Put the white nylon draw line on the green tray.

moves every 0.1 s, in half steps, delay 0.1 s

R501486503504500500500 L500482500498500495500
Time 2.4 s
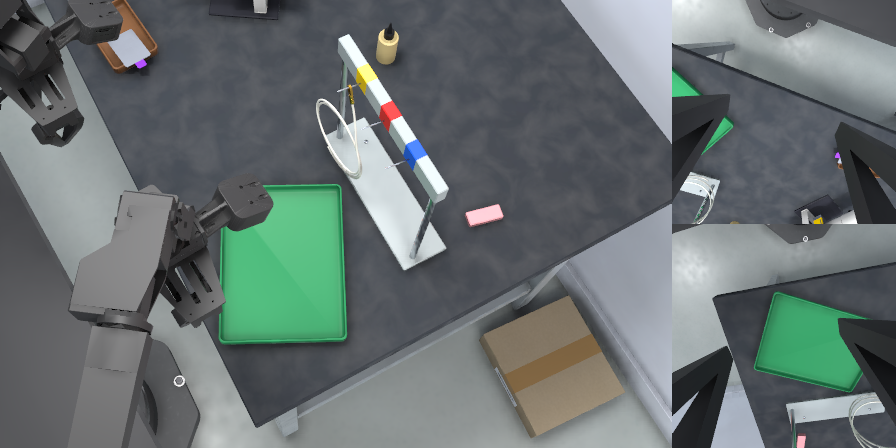C568 R471714321500600498446502584066 L429709372498600501446498584066

R504488513507498495500
R511494531511498488500
R523502555514496478500
R534508574518494469500
R544512586520492461500
R553512593523492456500
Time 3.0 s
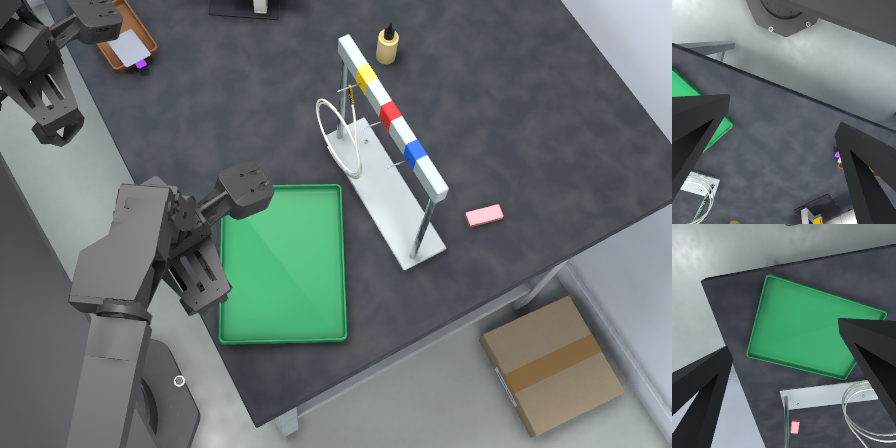C568 R475717328511599502444504583066 L429709372498600501446498584066

R559512596525490452500
R558510597526490450500
R557508595526490450500
R554508591526490450500
R551508585524490449500
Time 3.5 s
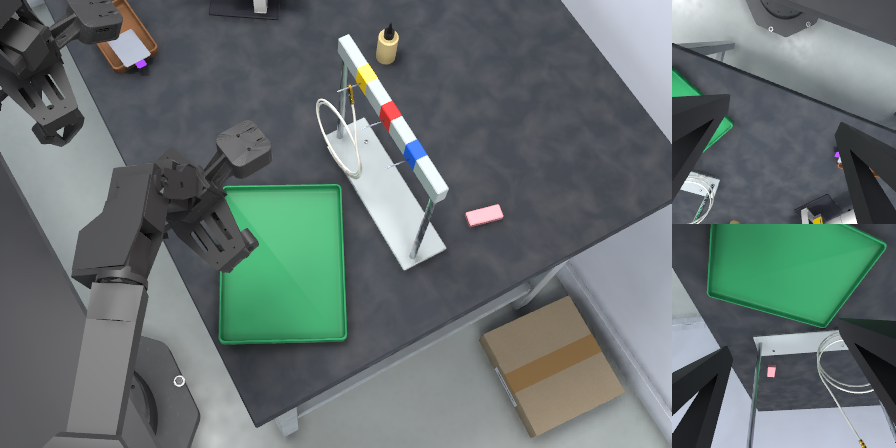C568 R485723343538592514442511581066 L429709372498600501446498584066

R548510577522488448500
R545510570522488448500
R542510567520488449500
R542506562520488449500
R541502560520488448500
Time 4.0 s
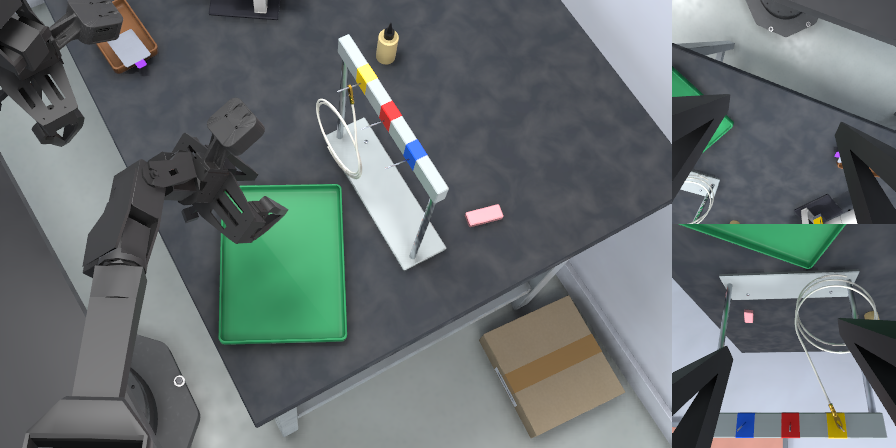C568 R495728357564572528443520580066 L429709372498600501446498584066

R541496555522488448500
R540494550520488448500
R538492544520488448500
R541490539520488448500
R539488534520490449500
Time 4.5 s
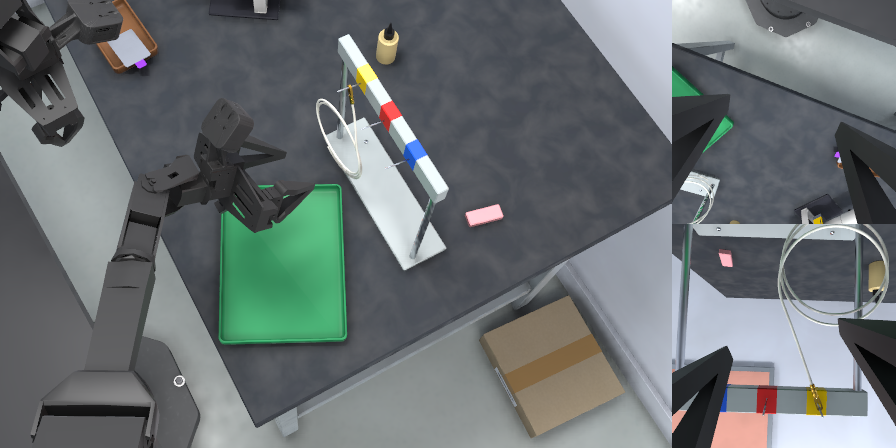C568 R504730367581543540447528580066 L429709372498600501446498584066

R537484528518492453500
R535482520514494460500
R528480515512496468500
R522480509509496478500
hold
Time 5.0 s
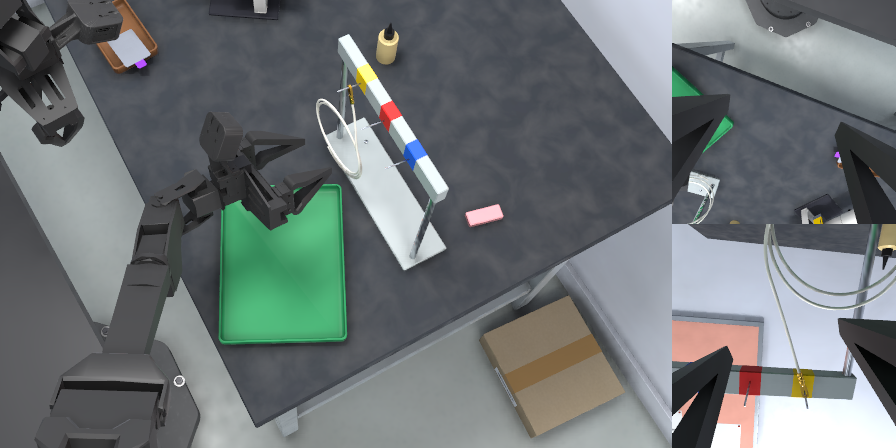C568 R510731373587513548451534580066 L429709372498600501446498584066

hold
hold
R509484500504502497462
R520484508
R537482519
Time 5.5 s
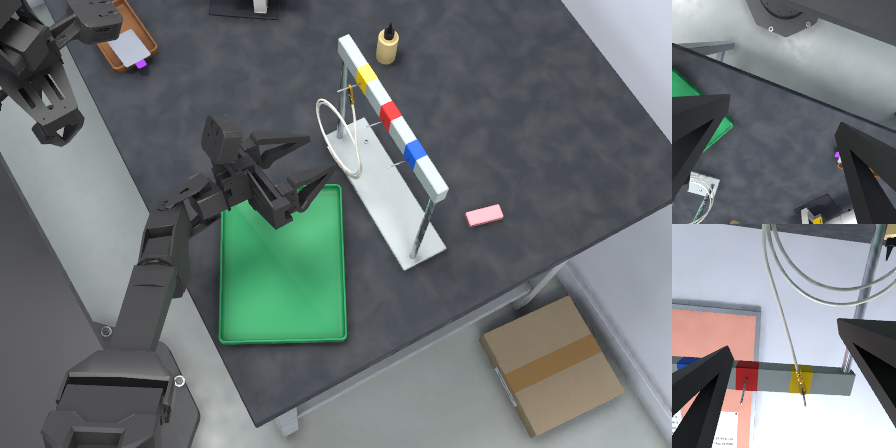C568 R511731374587509549451535580051 L429709372498600501446498584066

R557478529
R568476533506502497500
R569476531
R560474529
R543472522
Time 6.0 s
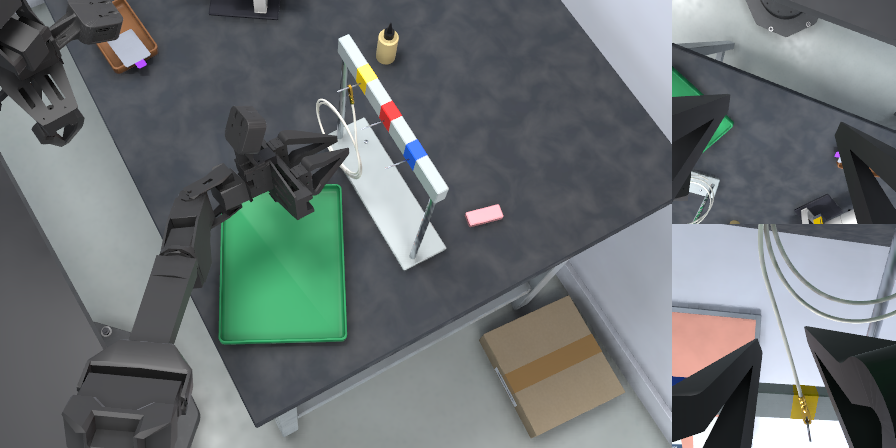C568 R519732378587510548452536580028 L429709372498600501446498584066

R529472517505500498472
hold
hold
hold
hold
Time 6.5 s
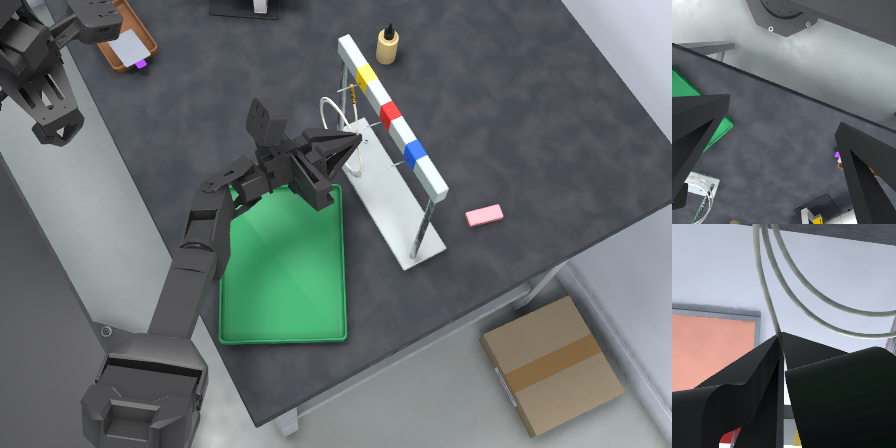C568 R524733381587510549451536580001 L429709372498600501446498584066

hold
hold
hold
hold
R508448502508502497500
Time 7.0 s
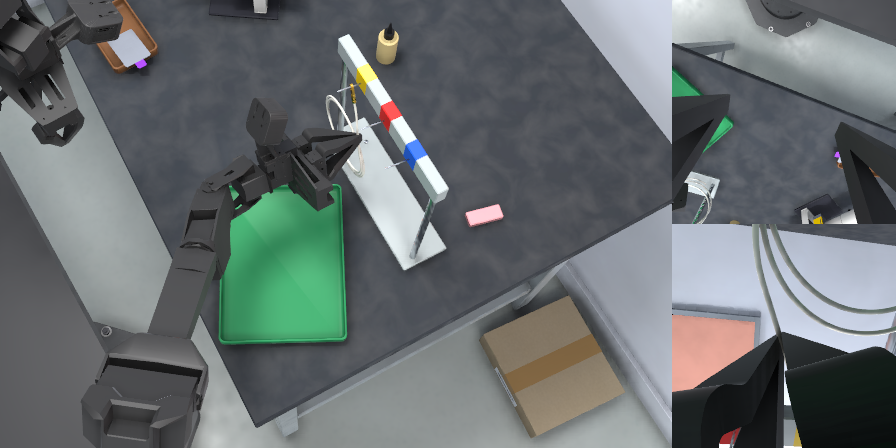C568 R524733381587510549451536580001 L429709372498600501446498584066

R504432500511502497500
R496434495
R486440493510500498500
R475440487
R463444485
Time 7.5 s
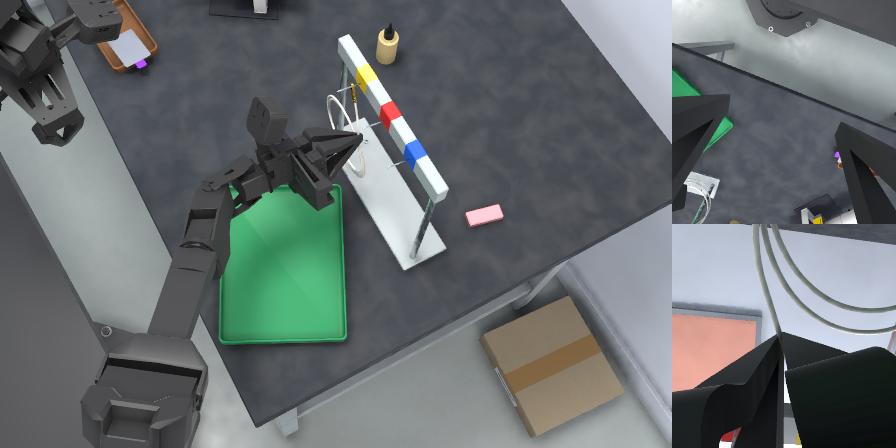C568 R524732380587510548452536580001 L429709372498600501446498584066

R455444483
R451440481
R453440482503496504500
R454440481495492509500
R451442477485490517500
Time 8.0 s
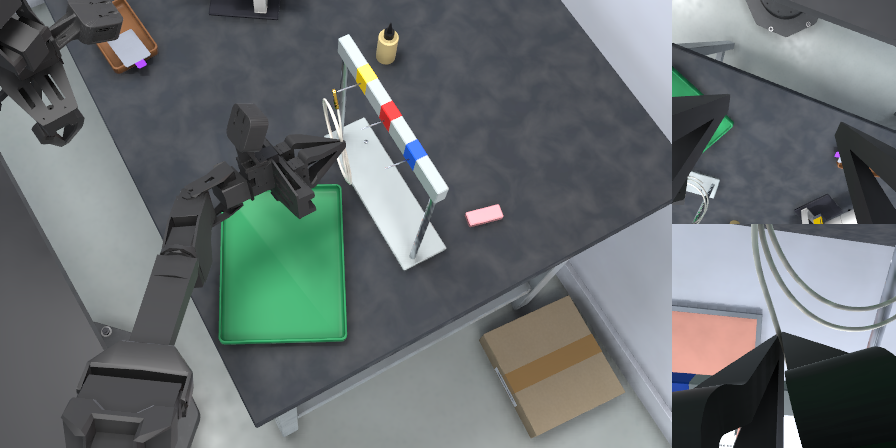C568 R517731377587511548451536580001 L429709372498600501446498584066

R445446471477486522500
R441450467474486525500
R436454462472484528500
R438458459474484529500
R439462457473484531500
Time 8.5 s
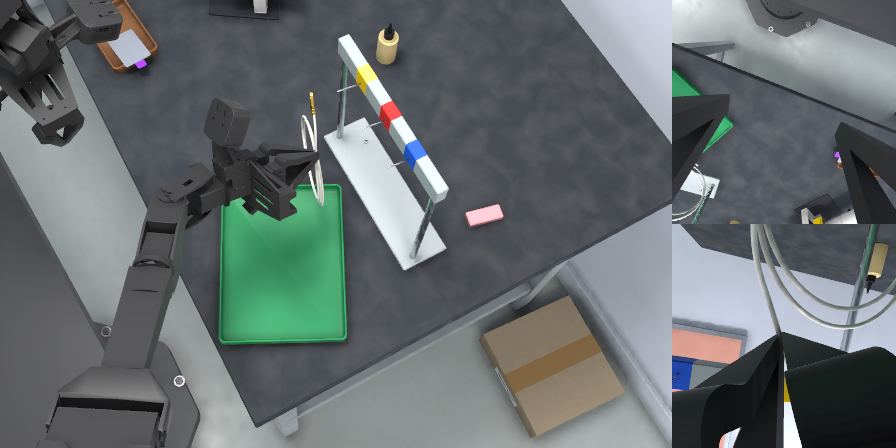C568 R508728371580533550441544567001 L429709372498600501446498584066

R442466452474486529500
R443472450471486530500
R440474451471486530500
R442476452473486531500
R446472456475488530500
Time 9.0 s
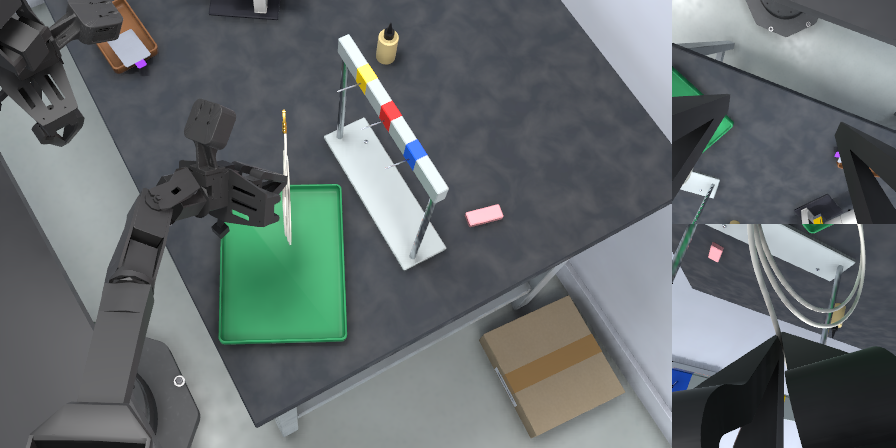C568 R497729360565562544425546547001 L429709372498600501446498584066

R452470462475488530500
R458472465475488530500
R461470471476488528500
R468474475477490527500
R478482477479492523500
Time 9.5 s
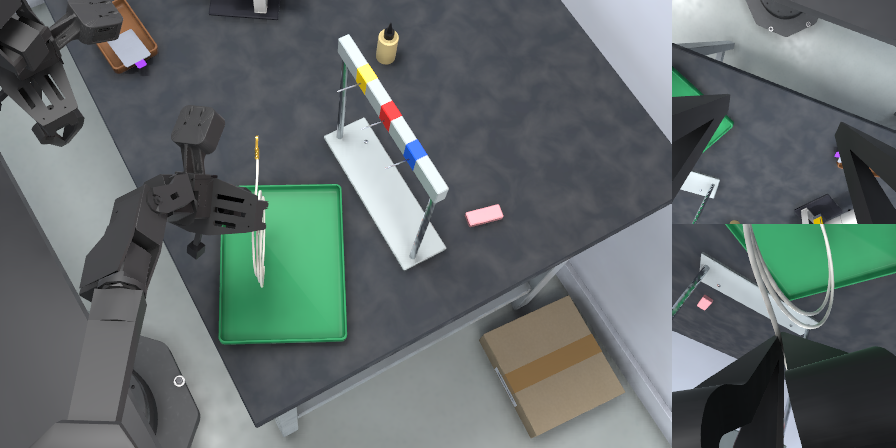C568 R489732353549581532414540530001 L429709372498600501446498584066

R486486484484494519500
R493492492488496514500
R498492499
hold
R506482505504500502500
